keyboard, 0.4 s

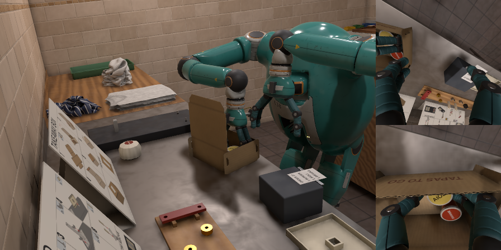R 105 513 1064, -9 99 -6, 59 0 -81, 56, tips 0 -37 145, 12 36 147, -12 36 147. L 215 389 932, -12 98 -13, 73 0 -68, 116, tips 0 67 145, 12 -66 146, -12 -66 146. Base. Camera 542, -3 36 93, 100 10 0

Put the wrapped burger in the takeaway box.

R> d3 r6 s3 k8 q1 l6
